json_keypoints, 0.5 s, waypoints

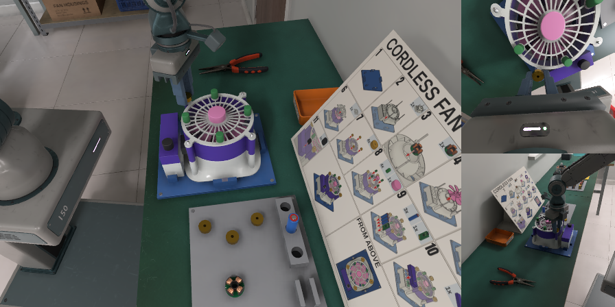R 437 144 124, 0 0 -100, -22 -97 0, 23. Camera 605 -336 542, -10 61 -78, 99 10 -5
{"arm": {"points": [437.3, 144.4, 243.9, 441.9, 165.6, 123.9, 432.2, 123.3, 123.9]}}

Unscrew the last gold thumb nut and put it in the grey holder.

{"arm": {"points": [438.9, 144.2, 243.9, 430.8, 149.8, 123.9, 447.6, 138.6, 123.9]}}
